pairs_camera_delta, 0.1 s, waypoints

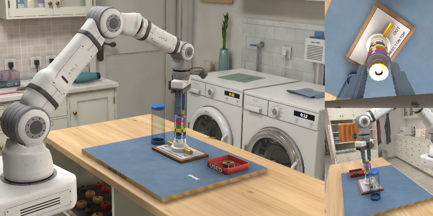R 68 7 1938, -2 97 24, -31 23 -92, 37. Camera 683, 1 -97 -25

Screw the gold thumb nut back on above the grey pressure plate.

position x=-1 y=+0 z=+0 rotation rx=+0.5 ry=-23.8 rz=-6.1 grip=+1
